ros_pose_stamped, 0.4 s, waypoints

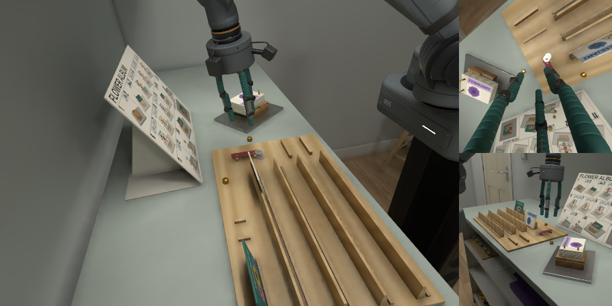R 487 -125 120, -14 -6 -99, -23 97 -3, 53. Camera 606 514 461, -9 -81 -58, -98 17 -9
pose: {position: {x: 0.4867, y: -0.1250, z: 0.1197}, orientation: {x: 0.114, y: -0.991, z: 0.022, w: 0.072}}
gripper: {position: 0.0534}

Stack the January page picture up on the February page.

pose: {position: {x: 0.5077, y: -0.0186, z: 0.1227}, orientation: {x: -0.135, y: -0.985, z: 0.029, w: 0.104}}
gripper: {position: 0.0360}
